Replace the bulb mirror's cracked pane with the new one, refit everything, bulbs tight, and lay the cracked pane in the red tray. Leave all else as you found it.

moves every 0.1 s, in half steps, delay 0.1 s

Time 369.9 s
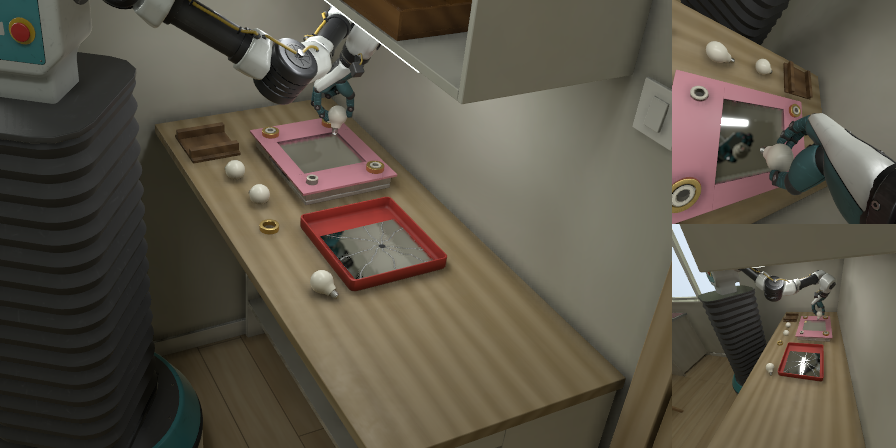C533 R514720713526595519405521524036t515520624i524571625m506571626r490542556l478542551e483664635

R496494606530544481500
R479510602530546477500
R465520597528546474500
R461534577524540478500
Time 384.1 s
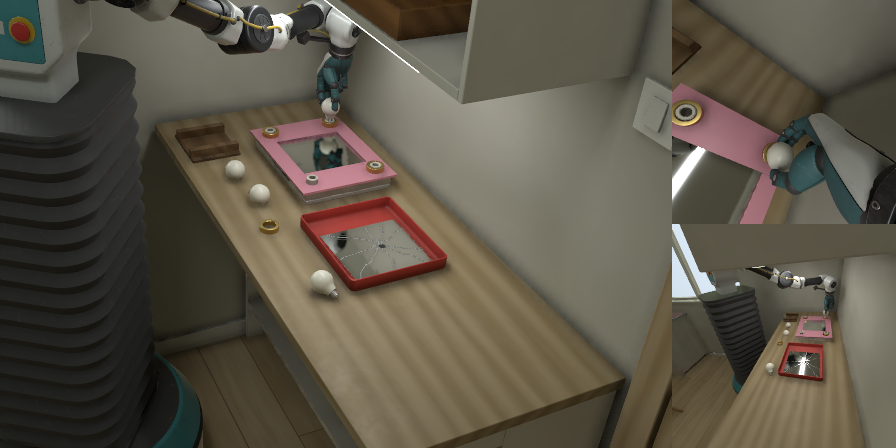C533 R510732740508593463480538590036t514522624i524573625m506573625r490541564l479539558e460665678

R502494496500612498500t503524494i498485497m499487497r500500497
R502494496500616500500m500487496r500500497l501500497
R502494496500614500500
R503496494500616500500r500500497l500500498
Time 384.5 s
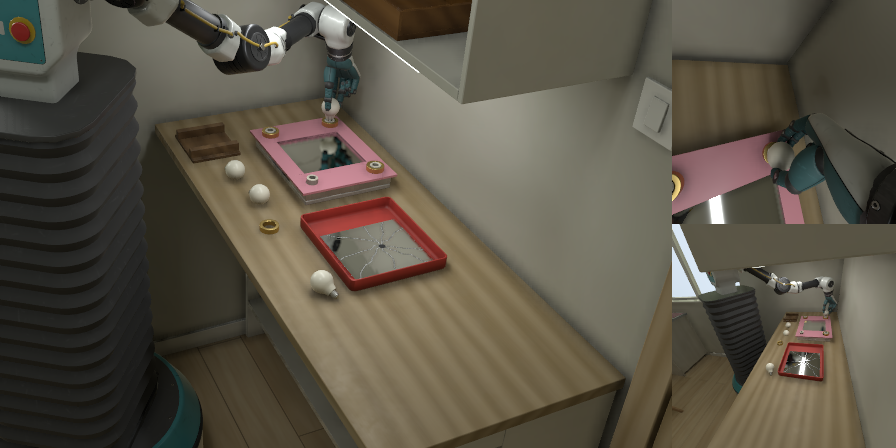C533 R510732740481593467546538580035t514523624i524573625m506573625r490540561l479539555e459672673

R501496494500618498500l500500498
R499494494500620498500
R499494492500620498500r500501497l500501498
R499496492500620500500
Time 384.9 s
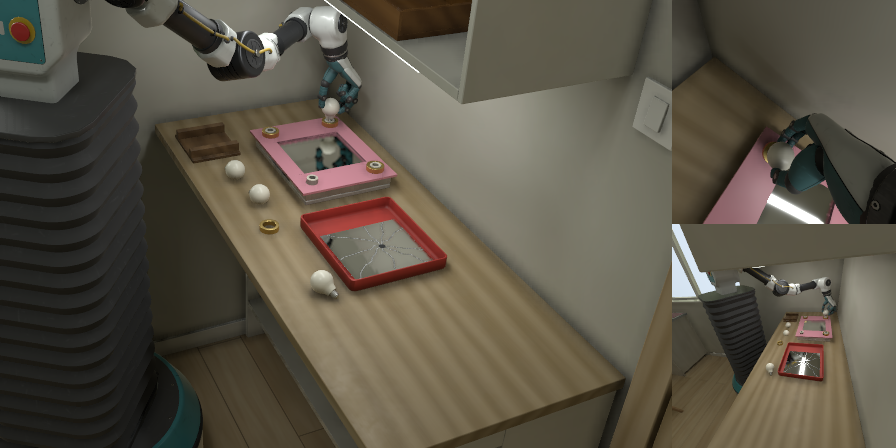C533 R510732740463593491590538523035t515523624i524573625m506573625r490540558l479540553e456674673

R497496492500620500500
R495494493500620500500
R495494493500620498500r500501499l500501499
R495494493500608498500t502516496i499490498m500492497
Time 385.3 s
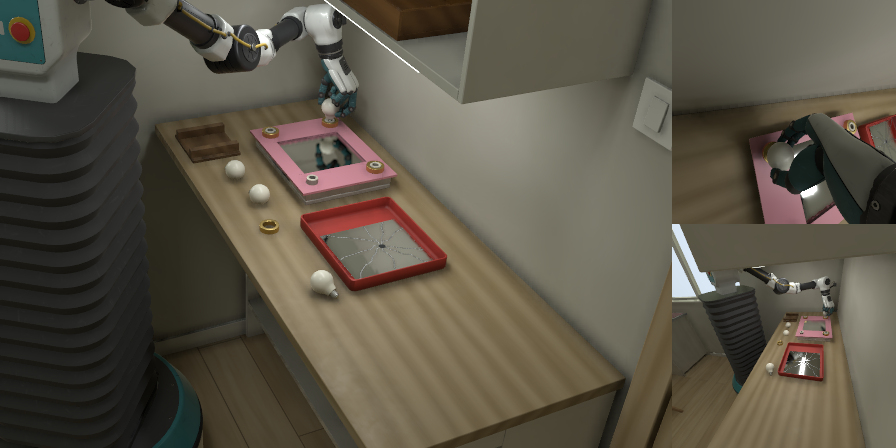C533 R510732740468593520579538452035t514523624i524573625m506573625r490541557l478541552e454671678

R494494495500566500500t501504500i500498500m500498500r499500500l500500501
R496494498t500498500i500502500m500501500r500499501l500499501
Rt500497500i500504500m500503500
Rt501493500i500506500m500506500
